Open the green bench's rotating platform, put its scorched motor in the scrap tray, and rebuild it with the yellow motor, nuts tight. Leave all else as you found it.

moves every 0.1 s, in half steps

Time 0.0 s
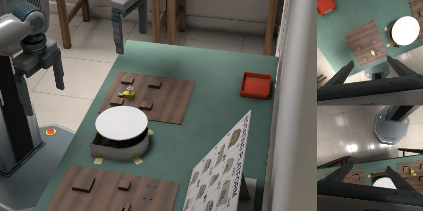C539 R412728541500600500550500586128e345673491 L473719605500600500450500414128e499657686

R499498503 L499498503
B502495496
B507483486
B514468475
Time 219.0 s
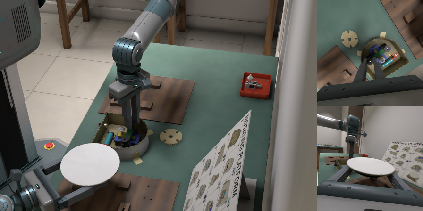C539 R451748495582500557557500418114e315725473 L473762553500600500425500434023e500685634

R499498503498500501497e511496499 L499498503499652498500
R499498503500500500497e509502500 L499498503500652500500
R500498504500500500497 L499498503500630500500
R499498503500500500497 L499498503500586500500
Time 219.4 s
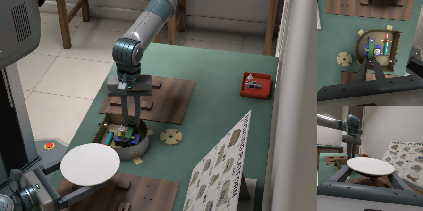C539 R451748495582500557557500418114e315724473 L473762553500600500400500508023e500685634

R499498503500500500497 L499498503500544500500
R499498503500500500497
hold
R499496503500500500497
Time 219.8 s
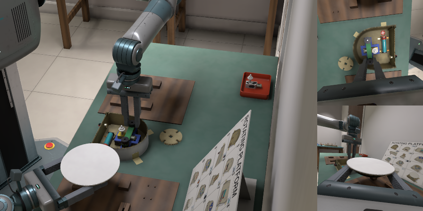C539 R451748495582500557557500418114e315724473 L473762553500600500402500520023e500685634

R499498503500500500497 L499498503500494500511
R499498503500500500497 L499498503500458500500
R499498503499500498497 L499498503500412500500
R499498503499500498497 L501498502500374500500
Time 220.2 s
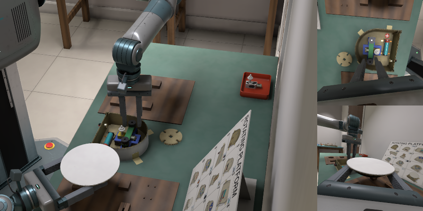C539 R451748495582500557557500418114e315724473 L473762553500600500400500492034e500685634

R499496503500500500497 L499498503500358500500
R499496503500500500497 L499498503500352500500
R499496503498500501497 L499498503500350500500
R499498503498500501497 L499498503500348500500e499496498
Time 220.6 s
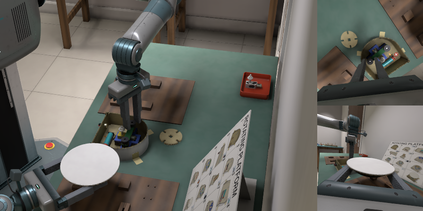C539 R451748495582500557557500418114e315724473 L473762553500600500438500422034e500685634

R499498503500500500497 L499498503498348501500
R500498504500500500497 L499498503498348501500
R500498504500500500497 L499498503498350501500
R500496504500500500497 L501498502500350500500e498492496
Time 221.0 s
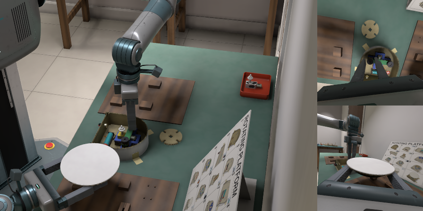C539 R451748495582500557557500418114e315724473 L473762553500600499517499402034e500684634

R499498503500500500497 L501498502500350500500
R499498503500500500497 L499498503500350500500
R498498501500500500497 L499498503498348501500
R501496502500500500497 L499498503498348501500
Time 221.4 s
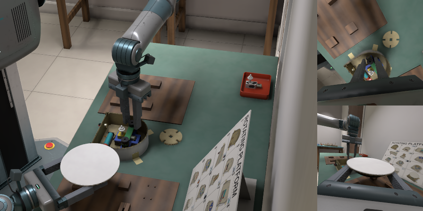C539 R451748495582500557557500418114e315724473 L473762553500600500585500447034e500683633

R501496502500500500497 L499498503498348501500e498492496
R499496503500500500497 L499498503500350500500
R499498503500500500497 L499498503500350500500
R499498503500500500497 L499498503500350500500
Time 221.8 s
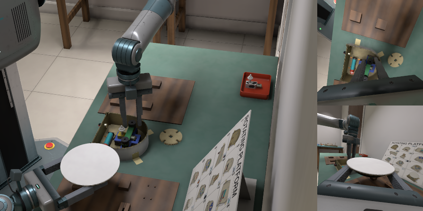C539 R451748495582500557557500418114e315724473 L473762553500600500596500528034e500681633

R499498503499500498497 L499498503498348501500
R500498504499500498497 L499498503498348501500e498492496
R499498503500500500497 L499498503498350501500
R499496503500500500497 L499498503500350500500
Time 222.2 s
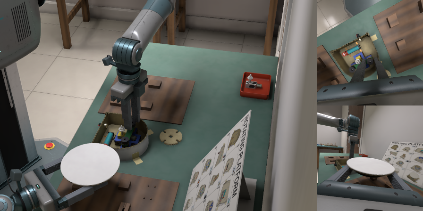C539 R451748495582500557557500418114e315724474 L473762553500600499543500590034e499680633

R499498503500500500497 L499498503500350500500
R499498503498500501497 L501498502500348500500
R499498503498500501497 L501498502500348500500e496492493
R499496503500500500497 L499498503498350501466
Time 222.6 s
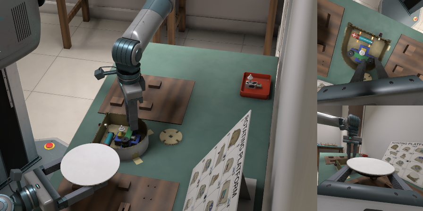C539 R451748495582500557557500418114e315724473 L473762553500600500461500592034e499679633

R499496503500500500497 L499498503498376501500
R499496503500500500497 L499498503500416500500
R499498503500500500497 L499498503500484500500
R499498503500500500497 L499498503500554500500e500500500
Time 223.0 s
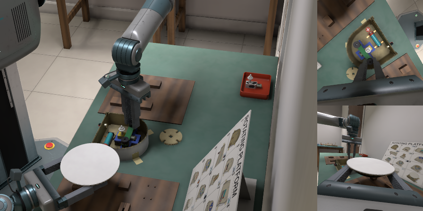C539 R451748495582500557557500418114e315724473 L473762553500600500428500569023e499678633

R499498503500500500497 L499498503500610500500
R499498503500500500497 L499498503500638500500
R500498504500500500497 L499498503500648500500
R500498504500500500497 L499498503500650500500
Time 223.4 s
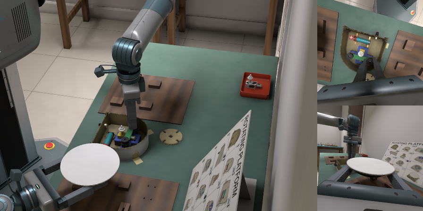C539 R451748495582500557557500418114e315724473 L473762553500600500493500600023e499679633

R499496503500500500497 L499498503500652500500
R499496503500500500497 L499498503500652500500e500512496
R499496503500500500497 L499498503500652500500
R499498503499500498497 L499498503500652500500
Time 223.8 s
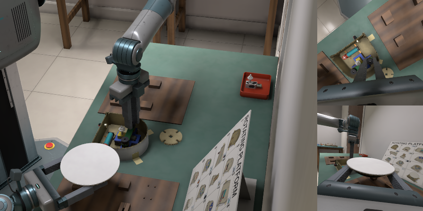C539 R451748495582500557557500418114e315724473 L473762553500600500570500571023e500681633

R499498503499500498497 L499498503499652498500
R501498502500500500497 L499498503499652498500
R501496502500500500497 L499498503499652498500e499508494
R499496503500500500497 L499498503499652498500
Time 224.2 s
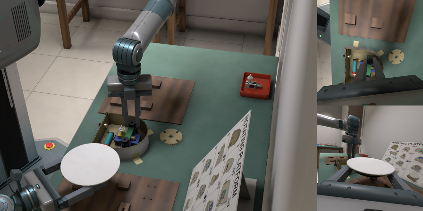C539 R451748495582500557557500418114e315724474 L473762553500600500600500494023e500683634

R499498503498500501497 L499498503499652498500
R499498503498500501497 L499498503499652498500
R499498503500500500497 L499498503499652498500
R499496503500500500497 L499498503499652498500e499504498
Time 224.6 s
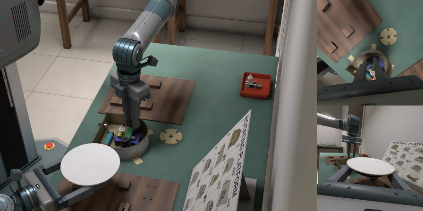C539 R451748495582500557557500418114e315724474 L473762553500600500562500421023e500684633

R499498503500500500497 L499498503499652498500
R499496503500500500497 L499498503499654498500
R499496503500500500497 L499498503499654498500
R499496503500500500497 L499498503499652498500
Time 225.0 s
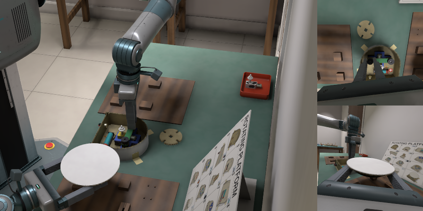C539 R451748495582500557557500418114e315724473 L473762553500600500481500402023e500684633

R499498503500500500497 L499498503500652500500e500504500
R499498503499500498497 L499498503500652500500
R499498503499500498497 L499498503500652500500
R500496504500500500497 L499498503500652500500
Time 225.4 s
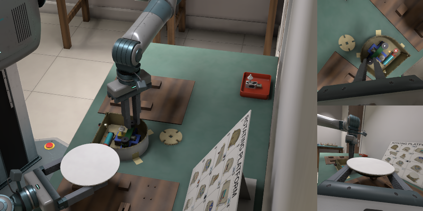C539 R451748495582500557557500418114e315725473 L473762553500600500414500449023e500685634

R500498504500500500497 L499498503500652500500
R500498504500500500497 L499498503500634500500e500502500
R499498503500500500497 L499498503500592500500
R499496503500500500497
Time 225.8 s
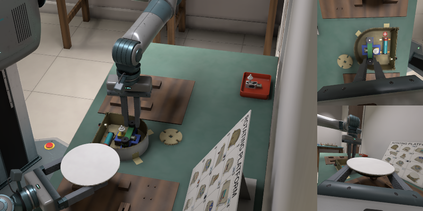C539 R451748495582500557557500418114e315725473 L473762553500600500401500515023e500686634

R499496503500500500497
R499498503500500500497
R499498503500500500497
R499498503500500500497 L499498503500496500511
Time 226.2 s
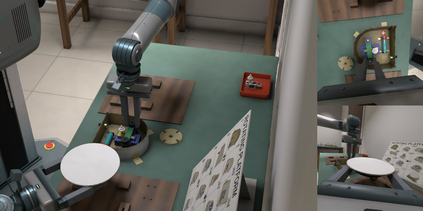C539 R451748495582500557557500418114e315725473 L473762553500600500402500519024e500685634

R499498503498500501497 L499498503500462500500
R499498503498500501497 L499498503500416500500
R499496503500500500497 L501498502500378500500
R499496503500500500497 L501498502498360501500
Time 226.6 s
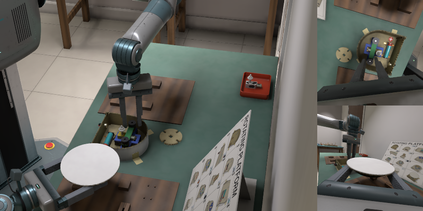C539 R451748495582500557557500418114e315725473 L473762553500600500403500474034e500685634

R499496503500500500497 L499498503498352501500
R499498503500500500497 L499498503498350501500
R499498503499500498497 L499498503500350500500e499492498
R499498503499500498497 L499498503500350500500
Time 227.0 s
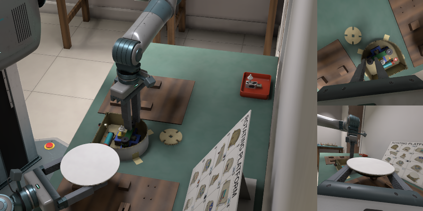C539 R451748495582500557557500418114e315725473 L473762553500600500454500411034e500685634

R499498503500500500497 L499498503500350500500
R499498503500500500497 L499500503498350501500
R499498503500500500497 L499498503498350501500
R499496503500500500497 L499498503498348501500e499494498
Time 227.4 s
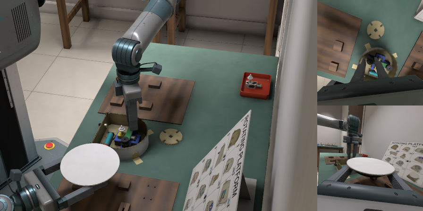C539 R451748495582500557557500418114e315725473 L473762553500600500536499407034e500684634

R499496503500500500497 L499498503500348500500
R499496503500500500497 L499498503500350500500
R499498503500500500497 L499498503500350500500
R502498504500500500497 L499498503498350501500
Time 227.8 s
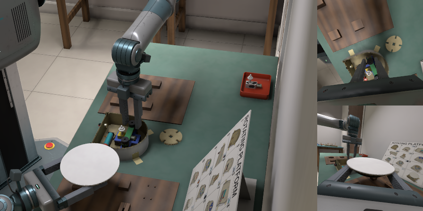C539 R451748495582500557557500418114e315724474 L473762553500600500593500464034e500683633

R502498504500500500497 L501498502498350501500e499494498
R499498503500500500497 L499498503498350501500
R499498503498500501497 L499498503500350500500
R499498503498500501497 L499498503500350500500
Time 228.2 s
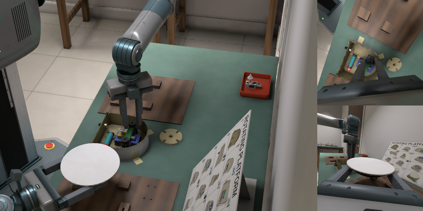C539 R451748495582500557557500418114e315724474 L473762553500600500589500546034e500682633

R499496503500500500497 L499498503500348500500e497492495
R499496503500500500497 L499498503498348501500
R499496503500500500497 L499498503498348501500
R499498503500500500497 L499498503500350500500
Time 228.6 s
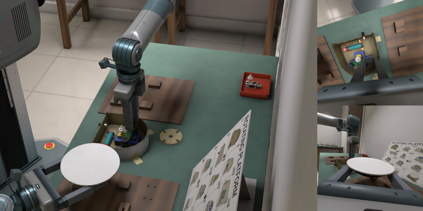C539 R451748495582500557557500418114e315724473 L473762553500600500525500597034e499680633

R499498503500500500497 L501498502500350500500e497492495
R499498503500500500497 L501498502500350500500
R499498503499500498497 L499498503500350500500
R499496503499500498497 L499498503500372500466
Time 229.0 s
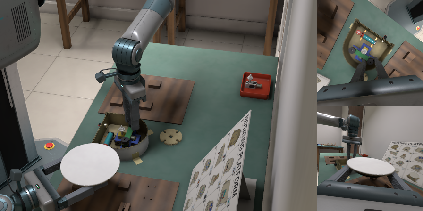C539 R451748495582500557557500418114e315724474 L473762553500600500445500583034e499679633

R499498503500500500497 L499498503500410500500
R499496503500500500497 L499498503500476500500e498496496
R499498503500500500497 L499498503500548500500
R499498503500500500497 L499498503500606500500
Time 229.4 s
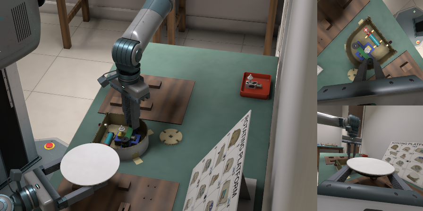C539 R451748495582500557557500418114e315725474 L473762553500600500437500577023e499678633

R499498503500500500497 L499498503500636500500
R499498503500500500497 L499498503500648500500
R499496503500500500497 L499498503500650500500e501512497
R499496503500500500497 L499498503500652500500
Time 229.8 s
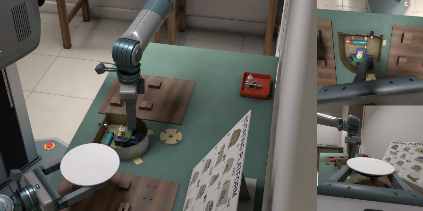C539 R451748495582500557557500418114e315725474 L473762553500600500513500599023e499680633

R501496502500500500497 L499498503500652500500
R500498504500500500497 L499498503500652500500
R499498503498500501497 L501498502500652500500
R499498503498500501497 L501498502500652500500e500506500
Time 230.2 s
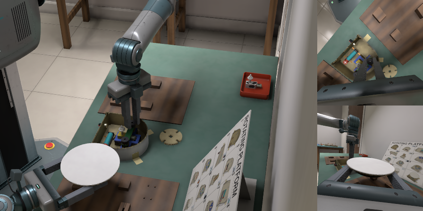C539 R451748495582500557557500418114e315724474 L473762553500600500583500556023e500682633

R499498503500500500497 L499498503500652500500
R499498503500500500497 L499498503499652498500
R499496503500500500497 L499498503499652498500
R499496503499500498497 L499498503499652498500
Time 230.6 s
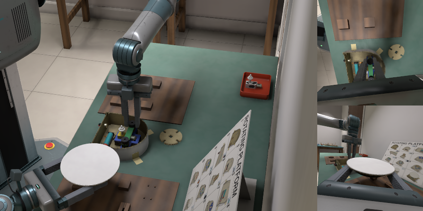C539 R451748495582500557557500418114e315724473 L473762553500600500597500475023e500683634

R499496503499500498497 L499498503499652498500
R499498503500500500497 L498498501499652498500e499508494
R500498504500500500497 L498498501499654498500
R500498504500500500497 L498498501499654498500
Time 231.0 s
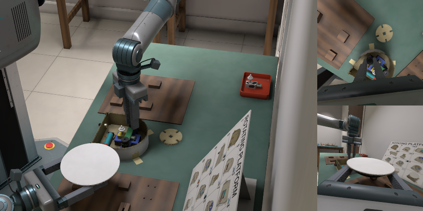C539 R451748495582500557557500418114e315724474 L473762553500600500545500411023e500684633

R499498503500500500497 L499498503499652498500
R498498501500500500497 L499498503499652498500e500506500
R498496501500500500497 L499498503500652500500
R499498503500500500497 L499498503500652500500
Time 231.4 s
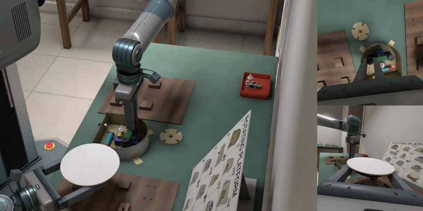C539 R451748495582500557557500418114e315725474 L473762553500600500463500407023e500685633

R500496504500500500497 L499498503500652500500
R500496504500500500497 L499498503500652500500e500502500
R499496503500500500497 L499498503500652500500
R499498503500500500497 L499498503500652500500
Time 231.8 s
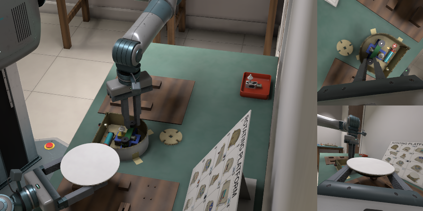C539 R451748495582500557557500418114e315725474 L473762553500600500406500466023e500685634

R499498503500500500497 L499498503500638500500
R499498503500500500497 L499498503500596500500
R499498503500500500497 L499498503500552500500
R499498503498500501497
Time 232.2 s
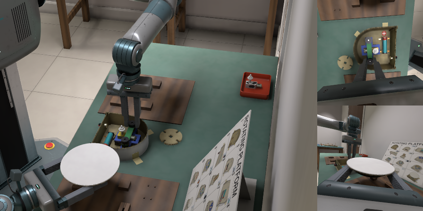C539 R451748495582500557557500418114e315725474 L473762553500600500401500517022e500686634

R499498503498500501497
R501496502499500498497
R499496503499500498497
R499498503500500500497
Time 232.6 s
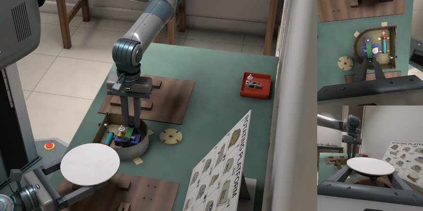C539 R451748495582500557557500418114e315725474 L473762553500600500402500518022e500686634

R499498503500500500497
R499498503500500500497 L499498503500500500511
R499496503500500500497 L499498503500472500500
R499496503500500500497 L499498503500432500500
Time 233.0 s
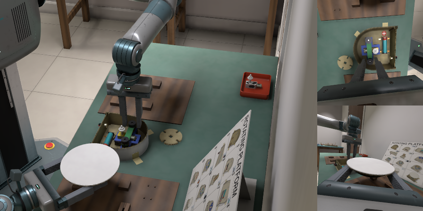C539 R451748495582500557557500418114e315725474 L473762553500600500401500511033e500686633

R499496503500500500497 L499498503498396501500e500498500
R500498504500500500497 L499498503498376501500
R500498504500500500497 L501498502500370500500
R500498504500500500497 L499498503500368500500
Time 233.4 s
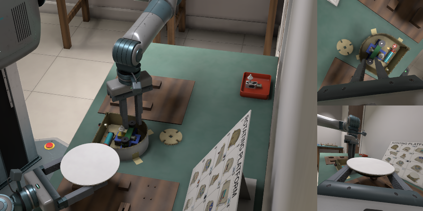C539 R451748495582500557557500418114e315725474 L473762553500600500415500447033e500686634

R501498502500500500497 L499498503500368500500
R501498502500500500497 L499498503500366500500e499496498
R499498503500500500497 L499498503500366500500
R499496503500500500497 L499498503500368500467
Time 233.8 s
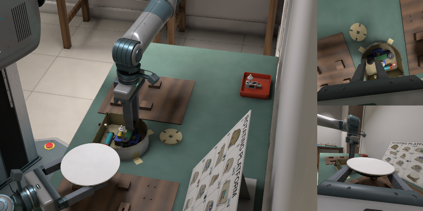C539 R451748495582500557557500418114e315725474 L473762553500600500474500404033e500685633

R499496503500500500497 L499500503500392500500
R499496503498500501497 L499498503498428501500
R499498503497500499497 L501498502498492501500
R499498503499500498497 L501498502500556500500e500500500
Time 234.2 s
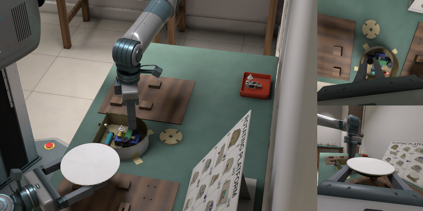C539 R451748495582500557557500418114e315725474 L473762553500600500506500400022e500685634

R499498503500500500497 L501498502499604498500
R499498503500500500497 L499498503499626498500
R499498503500500500497 L499498503499636498500
R499498503500500500497 L499500503500638500500
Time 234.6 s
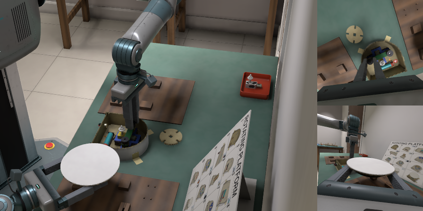C539 R451748495582500557557500418114e315725474 L473762553500600500443500418023e500685634

R499496503500500500497 L499500503500640500500e499502498
R499496503500500500497e508496498 L499498503500640500500
R499498503500500500497 L499498503500640500500
R499498503500500500497 L499498503500640500500
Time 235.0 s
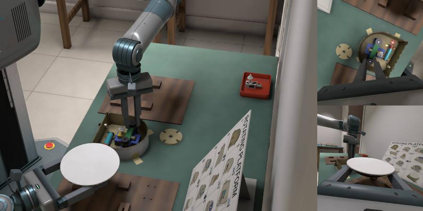C539 R451748495582500557557500418114e315724473 L473762553500600500402500480023e500685634

R499498503500500500497 L499500503500612500500
R499498503500500500497 L499500503499568498500
R499498503500500500497 L499500503499532498500
R501498502500500500497
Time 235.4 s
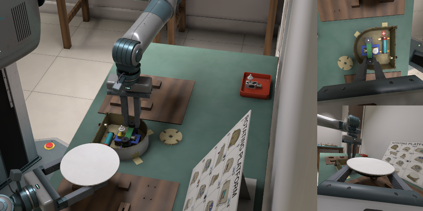C539 R451748495582500557557500418114e315724473 L473762553500600500402500517023e500686634

R501498502500500500497
R501496502500500500497
R499496503498500501497 L499498503500504500511
R499496503498500501497
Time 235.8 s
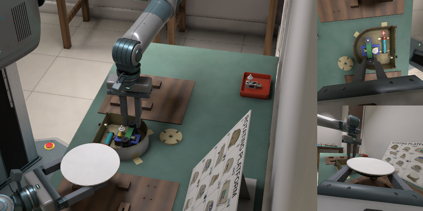C539 R451748495582500557557500418114e316724473 L473762553500600500402500519034e500686634

R499498503500500500497
R500498504500500500497
R500498504500500500497
R499498503499500498497
R499498503499500498497
